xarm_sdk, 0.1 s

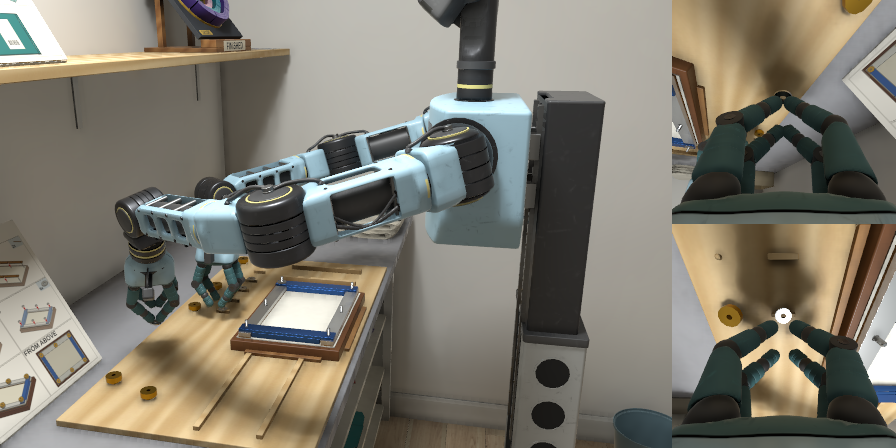R 552 0 875, 1 5 -100, -100 0 -1, 11, tips 19 -13 132, 19 13 131, -19 13 131, -19 -13 131. L 602 176 925, 17 -34 -93, 91 42 1, 1, tips 19 7 131, 19 -10 132, -19 -6 132, -19 5 132. Base. Camera 56 1143 1403, 20 -94 -29, -98 -21 0
right.set_servo_cartesian([551.9, -0.3, 875.4, -179.6, 2.6, -89.7])
right.set_gripper_position(80)
right.move_thumb(18.6, -13.4, 131.6)
right.move_index(18.6, 13.3, 131.3)
right.move_middle(-18.6, 13.2, 131.0)
right.move_ring(-18.6, -12.9, 131.1)
left.set_servo_cartesian([602.0, 175.8, 925.0, 179.3, 21.9, 114.4])
left.set_gripper_position(6)
left.move_thumb(18.5, 7.4, 131.4)
left.move_index(18.6, -9.7, 131.8)
left.move_middle(-18.6, -6.3, 131.5)
left.move_ring(-18.6, 5.4, 131.7)
base.move(0.0, 0.0, 0.0)

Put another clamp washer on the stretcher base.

right.set_servo_cartesian([551.8, -0.3, 875.5, -179.6, 2.6, -89.7])
right.set_gripper_position(82)
right.move_thumb(18.6, -13.3, 131.8)
right.move_index(18.6, 13.5, 131.4)
right.move_middle(-18.6, 13.5, 131.5)
right.move_ring(-18.6, -13.2, 131.5)
left.set_servo_cartesian([539.7, 140.2, 928.9, 179.9, 21.9, 104.4])
left.set_gripper_position(0)
left.move_thumb(18.5, -1.1, 127.4)
left.move_index(18.6, 3.8, 125.8)
left.move_middle(-18.6, 6.2, 125.5)
left.move_ring(-18.6, -7.1, 125.2)
base.move(0.0, -0.1, 0.0)
